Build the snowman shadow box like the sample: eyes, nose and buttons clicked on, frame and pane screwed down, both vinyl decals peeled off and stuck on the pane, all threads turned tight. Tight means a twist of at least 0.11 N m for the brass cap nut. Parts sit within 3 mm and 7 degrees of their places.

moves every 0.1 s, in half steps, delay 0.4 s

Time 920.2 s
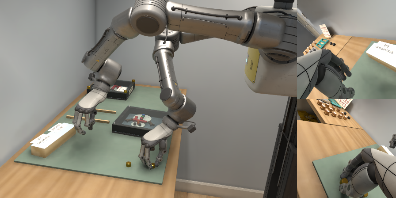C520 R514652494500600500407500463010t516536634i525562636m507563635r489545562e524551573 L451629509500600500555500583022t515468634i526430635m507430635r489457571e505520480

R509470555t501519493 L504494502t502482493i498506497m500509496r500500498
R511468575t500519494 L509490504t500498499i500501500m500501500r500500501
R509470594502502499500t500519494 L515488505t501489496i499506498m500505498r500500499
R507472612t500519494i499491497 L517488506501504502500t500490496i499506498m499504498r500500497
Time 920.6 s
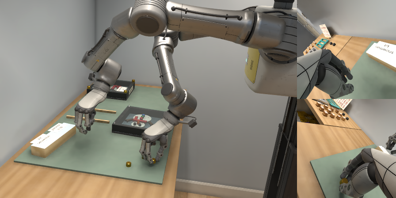C520 R515648498500600500407500463010t516536634i525562636m507563635r489546560e523547577 L451629509500600500555500583007t517461634i526437635m507438635r489457571e505520480

R502476622502504499500t500519494 L528488509501512502500t499507502i501498501m500498501r500500501
R496478625500506500500t500519494 L543486514503522501500t498506502i501498501m500498502r500500501
R493482627500508500500t500519494 L560490520504536500500r500499500
R488486627502510499500t500519494 L578494531507552500500t499504502m500498501r500500501
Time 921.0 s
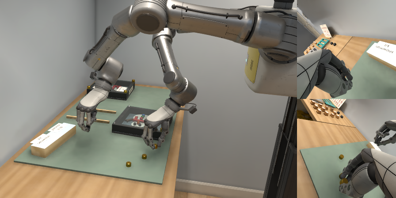C520 R516641518500600500407500464010t516536634i526561635m507563635r489546560e522539594 L453627510500600501556500583000t519451631i525441634m507443633r489457570e505517479

R482488624502512499500t500518494 L586500540509566499500
R475488624502514499500t500518494 L586504547511574498500
R469490622502518499500t500518494 L581510552510578497500
R464494621500522500500t500518494 L574514556509580495500e501494502
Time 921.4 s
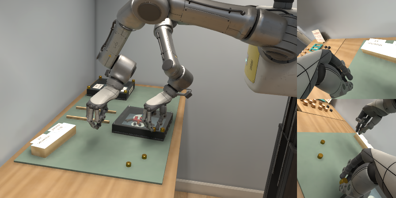C520 R514638546499600500405499470010t516536634i527562636m507563635r489546560e526531619 L466626514499600504577498564002t517458633i526439635m507441635r489456570e507508477

R459496616500524500500t500518494 L566516561510578494500e499502505
R455496617502528499500t500518494 L558518568509580492500
R451498610503528501500t500518494e531480537 L552520574507578492500
R449500599501528502500t500518494e524486525 L546522582506578490500e498522540
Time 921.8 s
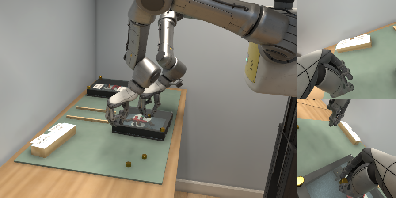C520 R507636573500600500402500483010t516536634i527562636m507563635r489546560e536524640 L483628526506599510599493510005t517460635i526439635m506439635r489457571e508504477

R453500586500524500500t500518494 L533522585506570490500e503516561
R456502572502520499500t500518494 L519520579505558493500e513508594
R462504554501516502500t500518494 L509518567504544495500e520508602
R471508542501512502500t500518494 L503516554502530496500e522510585
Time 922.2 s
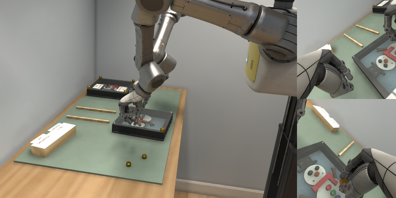C520 R496636597500600500400500504010t516536634i527562636m507563635r489546560e544520650 L496633543519598507586487451005t517460635i526439635m506439635r489457571e507506483

R482508524501508502500t500518494 L501512534501518497500
R492502507t500518494 L500508512502508499500
R499500498t500518494
Rt500518494
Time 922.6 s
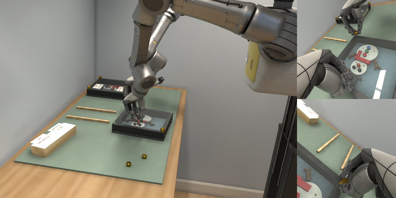C520 R487637611500600500401500516010t516536634i527562636m507563635r489546560e546520652 L499637558525597501563485424005t517460635i526439635m506439635r489457571e511507502

R502498496t500518494
Rt500518494
Rt499518494
Rt499518494
